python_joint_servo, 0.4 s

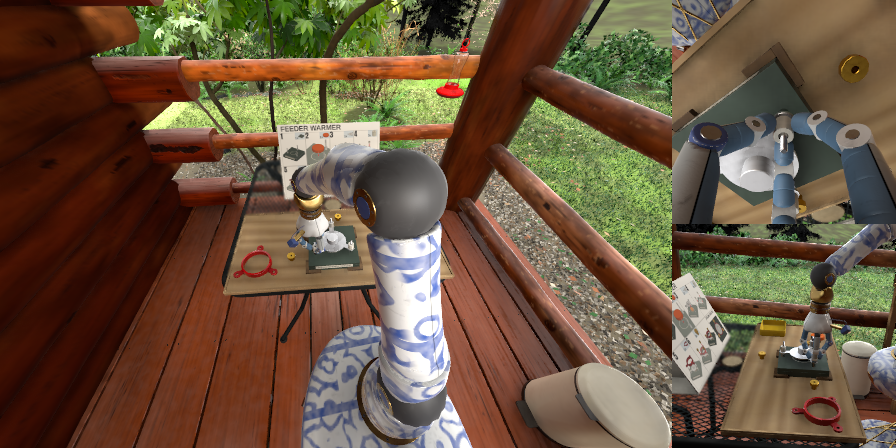R joints -14 18 4 109 -2 53 -1, 463 123 809, 1 -1 -100, 94 34 1, 16, tips 0 -16 147, 14 8 147, -14 8 147. Torso joints 353. Camera 19 137 1378, 67 -12 -73, -18 -98 0
arm.servo_j([-0.247, 0.310, 0.065, 1.896, -0.038, 0.930, -0.012])
arm.gripper.move(0.016)
arm.move_thumb(0.000, -0.016, 0.147)
arm.move_index(0.014, 0.008, 0.147)
arm.move_middle(-0.014, 0.008, 0.147)
torso.move(0.353)

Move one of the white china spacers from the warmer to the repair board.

arm.servo_j([-0.246, 0.293, 0.066, 1.882, -0.036, 0.959, -0.013])
arm.gripper.move(0.000)
arm.move_thumb(0.000, -0.008, 0.143)
arm.move_index(0.002, 0.001, 0.141)
arm.move_middle(-0.002, 0.001, 0.141)
